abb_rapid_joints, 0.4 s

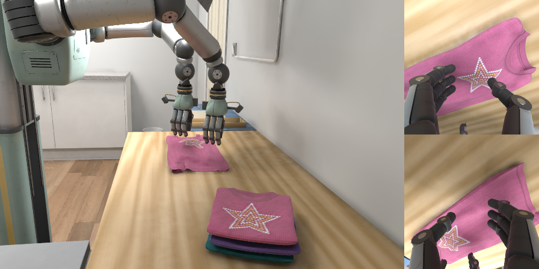R joints 102 2 -127 72 -58 22 -79, 604 -33 79, 0 0 -100, -48 -88 0, 61, tips 0 -40 145, 23 39 147, 0 39 146, -23 38 147. L joints 97 22 -112 102 -70 2 51, 494 86 78, 1 0 -100, 48 88 1, 61, tips 0 40 145, 23 -38 146, 0 -39 146, -23 -39 146. Torso joints 743. Base. Camera 402 -1136 398, 13 96 -27, 99 -13 3
T_ROB_R: MoveAbsJ [102.0,2.2,-127.1,71.6,-57.7,22.0,-79.4], vmax, fine, tool0;
T_ROB_R: g_MoveTo 61.1;
T_ROB_R: Set_thumb [0.0,-40.1,145.1];
T_ROB_R: Set_index [23.0,38.7,146.6];
T_ROB_R: Set_middle [0.0,38.7,146.3];
T_ROB_R: Set_ring [-23.0,38.5,146.6];
T_ROB_L: MoveAbsJ [97.0,21.6,-112.0,102.1,-69.8,1.7,51.2], vmax, fine, tool0;
T_ROB_L: g_MoveTo 61.1;
T_ROB_L: Set_thumb [0.0,40.1,145.0];
T_ROB_L: Set_index [23.0,-38.5,146.4];
T_ROB_L: Set_middle [0.0,-38.7,146.4];
T_ROB_L: Set_ring [-23.0,-38.6,146.4];
Set_torso [743.0];
Set_base [0.0,0.0,0.0];

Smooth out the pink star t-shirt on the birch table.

T_ROB_R: MoveAbsJ [101.8,-2.8,-129.0,68.5,-55.7,24.3,-91.3], vmax, fine, tool0;
T_ROB_R: g_MoveTo 63.9;
T_ROB_R: Set_thumb [0.0,-41.4,145.1];
T_ROB_R: Set_index [23.0,39.7,146.6];
T_ROB_R: Set_middle [0.0,39.7,146.3];
T_ROB_R: Set_ring [-23.0,40.1,146.5];
T_ROB_L: MoveAbsJ [95.9,17.9,-111.0,104.1,-70.3,0.6,72.0], vmax, fine, tool0;
T_ROB_L: g_MoveTo 63.9;
T_ROB_L: Set_thumb [0.0,42.0,145.0];
T_ROB_L: Set_index [23.0,-40.2,146.4];
T_ROB_L: Set_middle [0.0,-39.2,146.4];
T_ROB_L: Set_ring [-23.0,-40.2,146.4];
Set_base [-0.1,0.0,0.0];
